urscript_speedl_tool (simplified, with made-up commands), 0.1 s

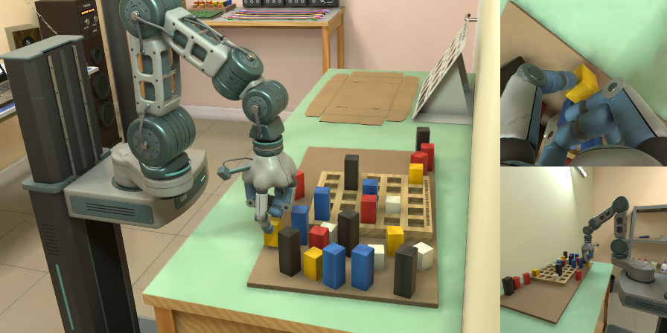R 5 613 1047, 0 100 0, 37 0 93, 28, tips 0 -24 157, -15 0 128, 0 23 158, 23 0 97. Base. Camera 1536, -3 42 91, 100 7 0

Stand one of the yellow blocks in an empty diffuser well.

speedl(in_tool([-0.009, 0.001, -0.188, 0.00, 0.00, 0.00]), a=5)
rq_move(234)
set_thumb([0.000, 0.000, 0.000])
set_index([0.000, 0.000, 0.000])
set_middle([0.000, 0.000, 0.000])
set_ring([0.000, 0.000, 0.000])
set_base([0.000, 0.000, 0.00])
